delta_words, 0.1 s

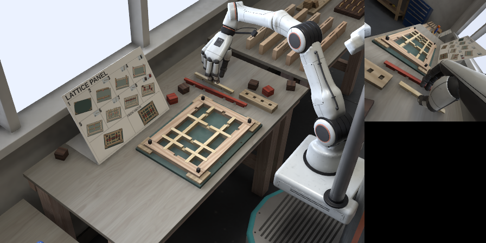R 159 1268 1716, 0 100 0, -65 0 -76, 24, tips 21 43 177, 34 89 178, 9 89 177, -14 57 93, -30 55 84. Base. Camera 1318, 0 67 74, 100 0 0

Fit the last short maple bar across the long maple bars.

R down 2 close 1t500500500i500500500r500500499l500500500 B500500500
